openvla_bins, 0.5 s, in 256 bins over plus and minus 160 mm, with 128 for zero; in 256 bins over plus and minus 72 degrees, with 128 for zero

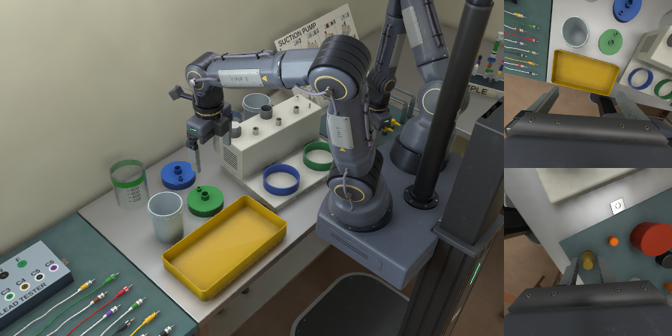R 395 -100 1740, 0 75 66, -44 -60 67, 36. L -96 -35 1248, 0 75 67, 56 -55 61, 110. Base. Camera 1121, 0 -75 -66

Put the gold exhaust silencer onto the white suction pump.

128 128 128 128 128 128 54 128 128 128 128 128 128 255 128 128 128
